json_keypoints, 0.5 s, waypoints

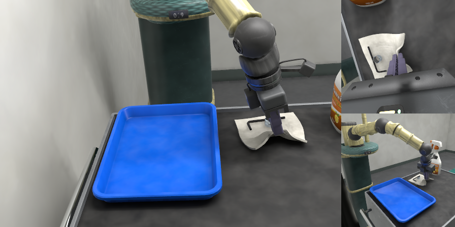R 669 261 1001, -8 24 -97, 99 12 -5, 3. Camera 1412 116 1482, -86 -10 -50, -6 99 -9
{"arm": {"points": [679.0, 232.6, 1117.3, 657.6, 260.0, 1001.8, 680.3, 262.8, 1000.6]}}

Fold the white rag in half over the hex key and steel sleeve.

{"arm": {"points": [599.3, 222.0, 1143.1, 594.3, 251.2, 1026.2, 618.8, 253.3, 1028.3]}}
